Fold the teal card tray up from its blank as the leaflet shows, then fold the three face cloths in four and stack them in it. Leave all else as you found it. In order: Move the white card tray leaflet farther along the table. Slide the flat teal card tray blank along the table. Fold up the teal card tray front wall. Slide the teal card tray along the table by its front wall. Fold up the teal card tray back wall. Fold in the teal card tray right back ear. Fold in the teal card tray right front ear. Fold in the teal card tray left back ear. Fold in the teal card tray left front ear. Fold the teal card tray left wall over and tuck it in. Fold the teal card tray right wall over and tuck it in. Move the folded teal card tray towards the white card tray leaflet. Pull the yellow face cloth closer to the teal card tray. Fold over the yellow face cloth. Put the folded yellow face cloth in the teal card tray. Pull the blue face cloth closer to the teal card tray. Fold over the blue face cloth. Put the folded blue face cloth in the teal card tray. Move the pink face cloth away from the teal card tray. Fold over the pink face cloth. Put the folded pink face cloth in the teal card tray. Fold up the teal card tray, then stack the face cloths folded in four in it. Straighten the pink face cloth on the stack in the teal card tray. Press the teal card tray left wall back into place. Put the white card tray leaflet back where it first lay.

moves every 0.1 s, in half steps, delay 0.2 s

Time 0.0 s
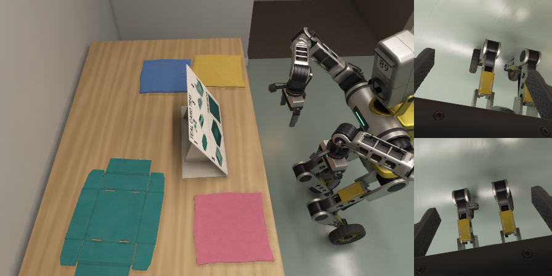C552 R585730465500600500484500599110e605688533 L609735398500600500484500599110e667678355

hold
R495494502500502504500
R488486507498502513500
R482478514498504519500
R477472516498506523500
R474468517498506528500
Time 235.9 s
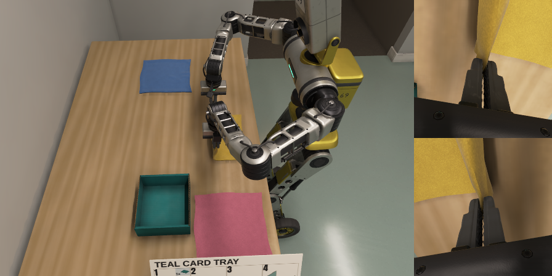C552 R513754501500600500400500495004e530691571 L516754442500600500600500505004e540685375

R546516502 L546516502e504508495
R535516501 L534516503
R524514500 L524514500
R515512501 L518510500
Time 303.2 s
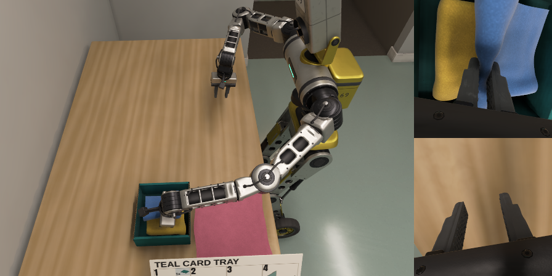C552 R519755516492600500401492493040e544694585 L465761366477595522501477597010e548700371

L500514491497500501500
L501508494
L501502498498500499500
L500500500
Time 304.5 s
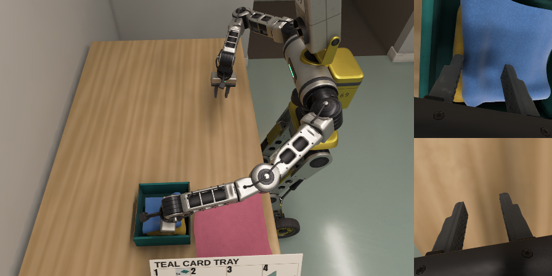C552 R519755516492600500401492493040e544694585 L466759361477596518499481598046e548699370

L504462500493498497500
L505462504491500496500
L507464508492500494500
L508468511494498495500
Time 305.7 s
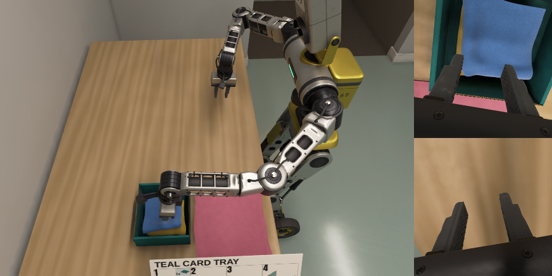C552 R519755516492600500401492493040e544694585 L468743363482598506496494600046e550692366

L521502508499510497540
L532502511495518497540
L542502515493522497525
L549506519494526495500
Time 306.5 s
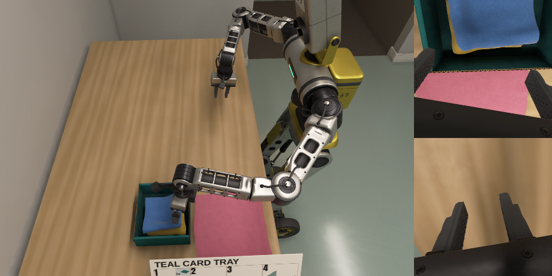C552 R519755516492600500401492493040e544694585 L483744369488599503525500597110e561693357

L544508519494528495500
L542508518495530496500e525494485
L542510520497530496500e525492485
L538510518499530497500
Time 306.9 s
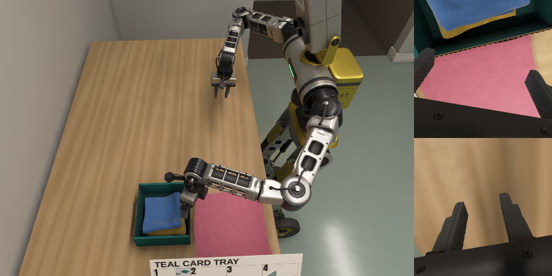C552 R519755516492600500401492493040e544694585 L493746374492600500547504588110e567692354

L535512519499530497500
L534514518499530497500
L532514517500530496500
L532514517500530496500
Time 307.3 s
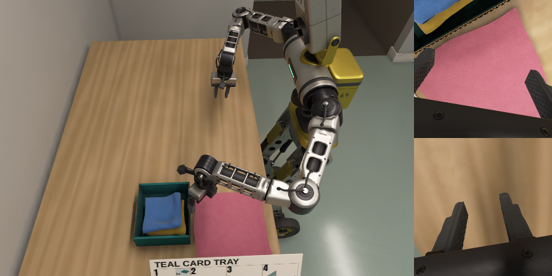C552 R519755516492600500401492493040e544695585 L501749378493600501566504575110e572692352

L534518518499530497500
L533520515499530497500
L532520517499532497500
L532522517497532496500
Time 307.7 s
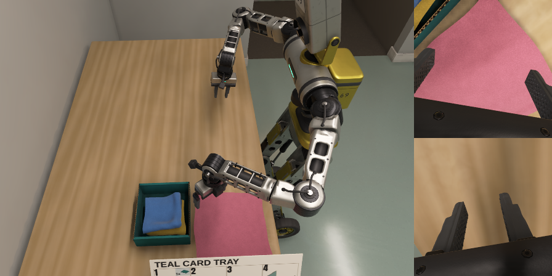C552 R519755516492600500401492493040e544695585 L508752382496600501582503557110e575692350

L534522518497530496500
L535524519499530497500
L536530517501530498500
L536536517501530498500
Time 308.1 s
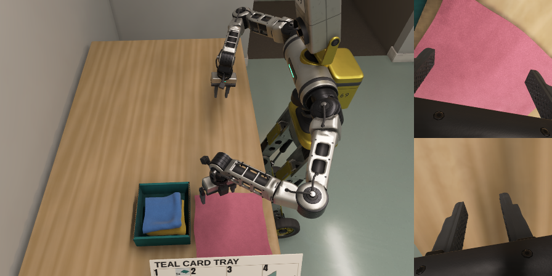C552 R519755516492600500401492493040e544695585 L516757386498600500593501536110e578693349

L536542517501530498500
L534542518501526498500
L528536515500522500500
L520526509500516500500
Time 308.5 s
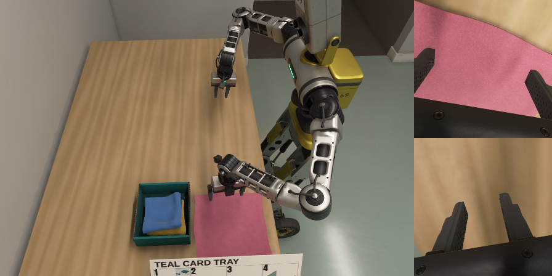C552 R519755516492600500401492493040e544695585 L523766390500600501599500514110e581695349

L514518504499510497500
L505510503500506500500
L501502503500502500500
L502500501
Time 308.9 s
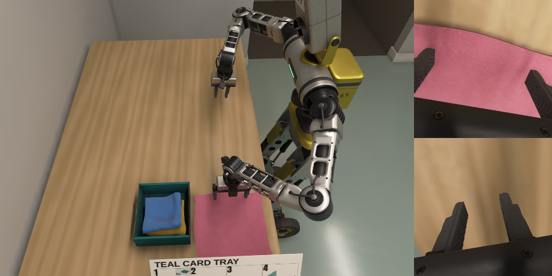C552 R519755516492600500401492493040e544695585 L527771392500600501600500505110e582696349

L500500500
L500502500
L500510500
L501520498
L499524497
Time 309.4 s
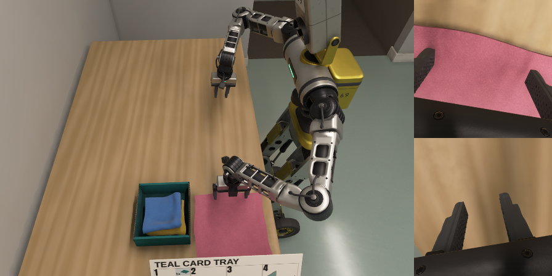C552 R519755516492600500401492493040e544695585 L527771392500600501600500505110e581696349

L498522499499500502500
L500514500
hold
hold
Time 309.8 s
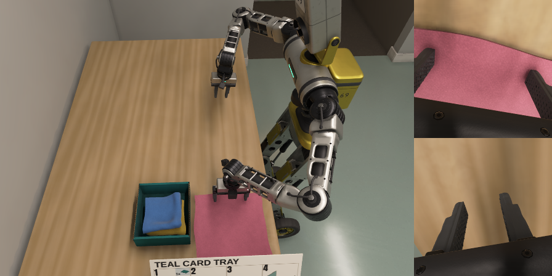C552 R519755516492600500401492493040e544695585 L527776392500600500600500505110e581698350

L502504501
L500504513
L500506529
L500506547
L500506562
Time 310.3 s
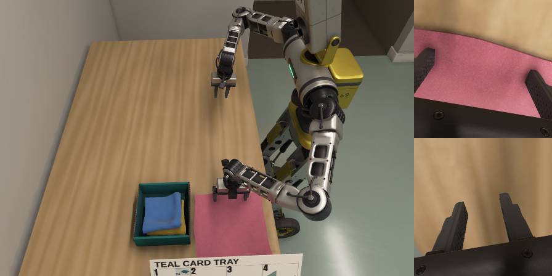C552 R519755516492600500401492493040e544695585 L526776393500600500600500505110e579699350

L498506574
L497504581
L498504583
L498504583
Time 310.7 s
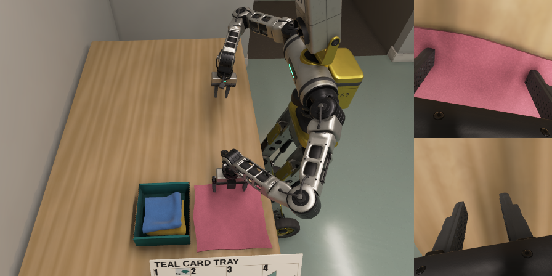C552 R519755516492600500401492493040e544695585 L526776407500600500600500505110e571704355

L498504583
L497504582
L497504582
L497504582
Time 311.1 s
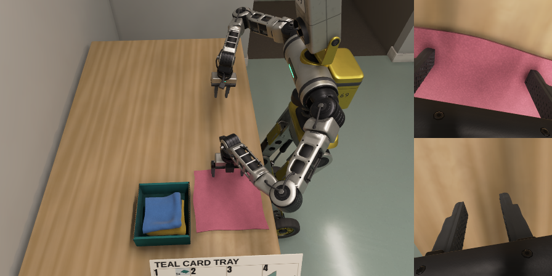C552 R519755516492600500401492493040e544695585 L525776425500600500600500505110e561711365

L499506581
L499504581
L497504582
L497506582
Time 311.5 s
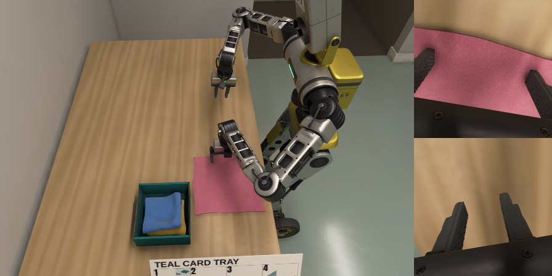C552 R519755516492600500401492493040e544695585 L524776442500600500600500505109e551717378

L498504583501498498500
L499504581
L497504581500500500500
L497504581
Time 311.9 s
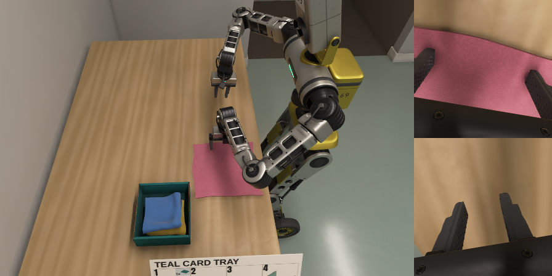C552 R519755516492600500401492493040e544695585 L523776458500600500600500506109e546720389

L499504572
L499504559
L499504544
L499504530
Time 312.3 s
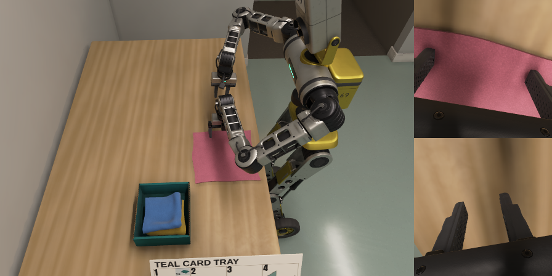C552 R519755516492600500401492493040e544695585 L522776476500600500600500506110e540722408

L501504516
hold
hold
L500482496
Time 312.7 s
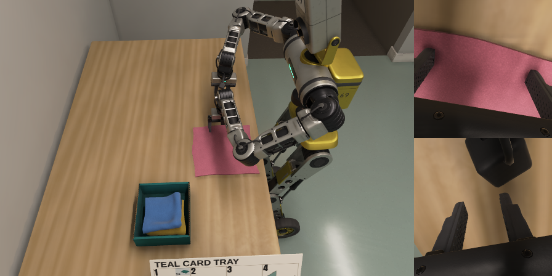C552 R519755516492600500401492493040e544695585 L522776481500600500600500506110e540722412

L502466487
L501468474
L503476466
L502486477
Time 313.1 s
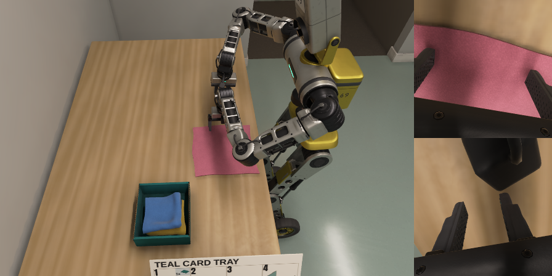C552 R519755516492600500401492493040e544695585 L522771479500600500600500506110e539721408

hold
L500500500
hold
R500502496500500500516 L499500497500500500460
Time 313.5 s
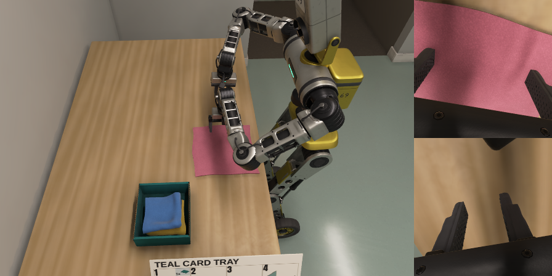C552 R519755516492600500401492493040e544695585 L522769475500600500600500506110e539720405

R501506485 L501496483500500500460
R500512471499500497500 L502494463500498500460
R502520453500500496500 L503494437500498500486
R502526439500500496500 L504494420
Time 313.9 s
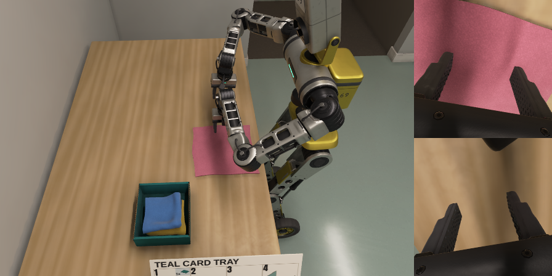C552 R519757513492600500401492493056e541696583 L522768471500600500600500507059e540720402

R501528432500498496500 L505494414500498500500
R501528432500498496500 L505498414
R503528433500500496500 L504502416
R502528435499500497500 L504506416
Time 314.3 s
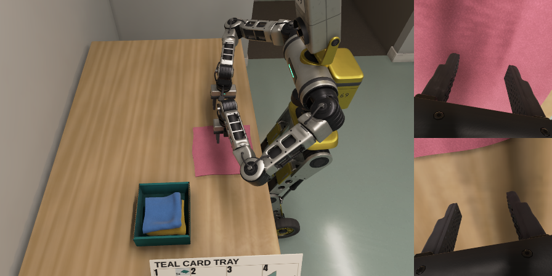C552 R519763499496600500400496492056e533702570 L524767453500600500600500508056e547718384

R502528435499498497500 L504514416500498500500
R502526435499498497500 L503518418
R502520448 L502518435
R502514463499500497500 L502514454
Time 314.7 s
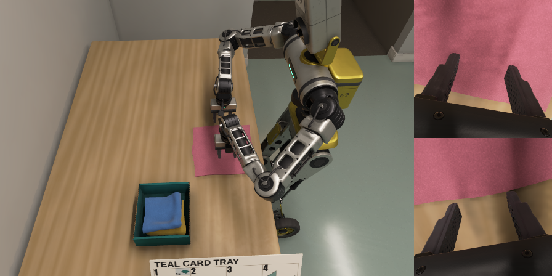C552 R520769484499600500400499491056e528708556 L525769434500600500600500509056e557714369

R500508480 L502508477
hold
L500500500
hold
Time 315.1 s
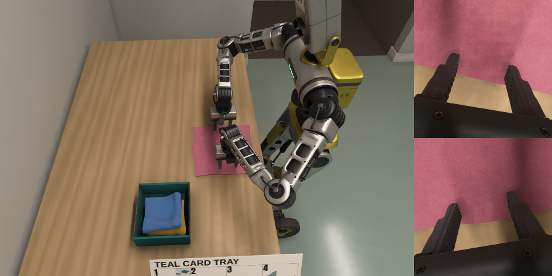C552 R521771479500600500400500491056e527710551 L525771428500600500600500509056e561713365

R500502500
R501510503 L500510500498498499500
R501520503e500500500 L500520500
R499524502502498501500 L500524500
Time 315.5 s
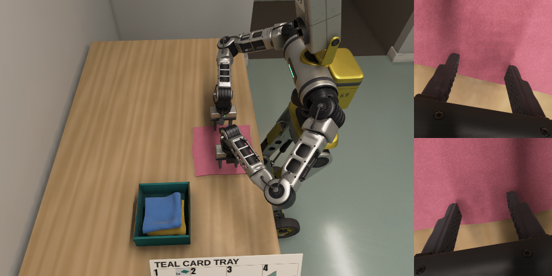C552 R521772479500600499400500491056e527710551 L525772428500600500600500509056e561713365

R500522500 L500520500
R502514501 L500512500
hold
hold
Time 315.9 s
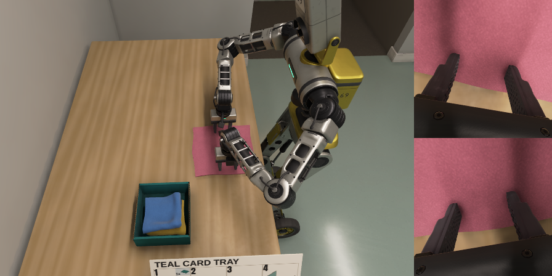C552 R521776479499600500400499490056e527711550 L525776428500600500600500509056e562714366

hold
R502504501500500500492 L500504500501500498492
hold
R499506502500500500492 L500506500500500500492
hold
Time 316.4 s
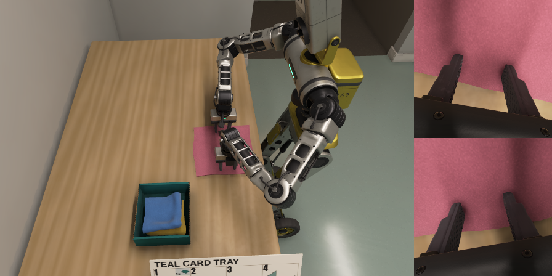C552 R521776479499600500400499490048e527711551 L525776428501600500600499509048e561714366

R499504502500502500492 L500504500500500500492
hold
R500504500500500500492 L500506500500500500492
hold
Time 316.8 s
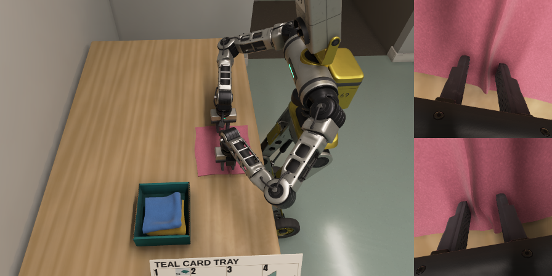C552 R521776479499600500400499491032e527711551 L525776428500600500600500509032e561714366

R499504502501500498492 L501504498501498498492
hold
R499506502502500501492 L501506498498500499492
hold
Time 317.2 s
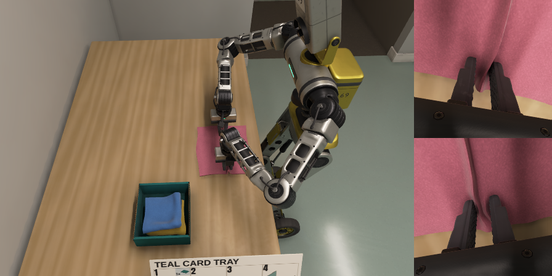C552 R521776479500600500400500491017e527711551 L525776428500600500600500510018e562714366

R501504503500500500496 L501506498500500500495
R501506503 L501508498
R501506503501500498497 L501508498498500499496
L501506498
